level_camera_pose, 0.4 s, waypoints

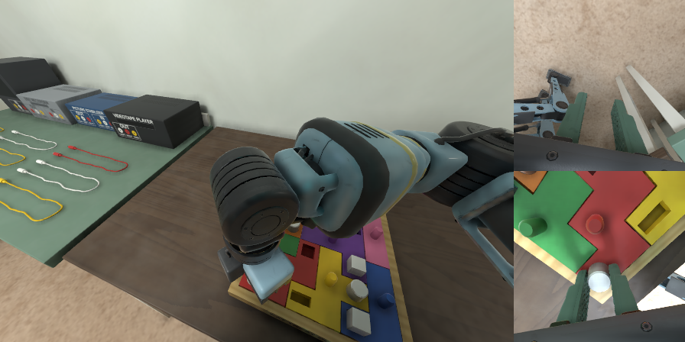R -5 331 111, 0 100 0, 55 0 -84, 24. L -504 263 -94, 1 100 0, -31 0 95, 31. Base. Head -3 40. Camera 376, 0 65 76, 100 0 0
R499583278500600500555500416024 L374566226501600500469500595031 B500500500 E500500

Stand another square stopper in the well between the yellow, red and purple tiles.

R499582278500600501555501416037 L374566226500600500468500595031
